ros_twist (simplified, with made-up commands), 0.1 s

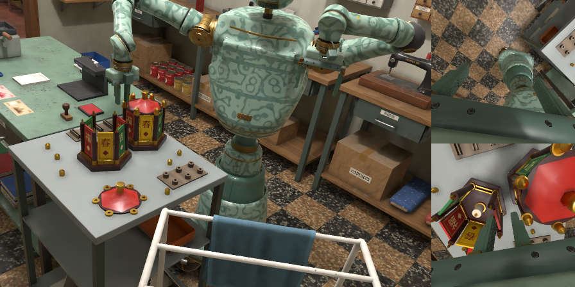R 388 -414 209, 0 0 -100, -89 45 0, 27. L 354 240 408, 0 0 -100, 0 -100 0, 110. Base. Camera 1612 239 852, -85 -20 -50, -30 95 13

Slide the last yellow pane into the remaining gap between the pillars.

right_twist: {linear: {x: -0.139, y: -0.051, z: 0.020}, angular: {x: 0.00, y: 0.00, z: 0.00}}
right_gripper: {position: 0.027}
left_twist: {linear: {x: 0.000, y: 0.000, z: 0.000}, angular: {x: 0.00, y: 0.00, z: 0.00}}
left_gripper: {position: 0.110}
cmd_vel: {linear: {x: 0.000, y: 0.000}, angular: {z: 0.00}}
